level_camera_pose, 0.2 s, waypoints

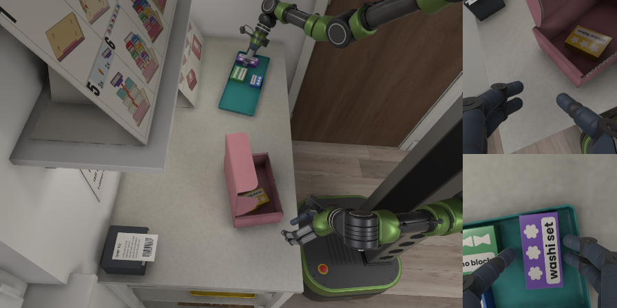R 139 993 1164, -24 97 9, 34 0 94, 58, tips 0 -38 145, 12 37 146, -12 37 147. L 233 908 355, -64 77 7, 47 32 82, 41, tips 0 29 146, 12 -28 147, -12 -29 147. Base. Camera 1823, 6 83 55, 100 -7 0
R535748541476597509534500594058t500500500i500500500m500500500 L558727339436577507547532582041t500500500i500500500m500500500 B500500500

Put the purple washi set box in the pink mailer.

R535749541476597509533499595059 L558727339436577507547532582040
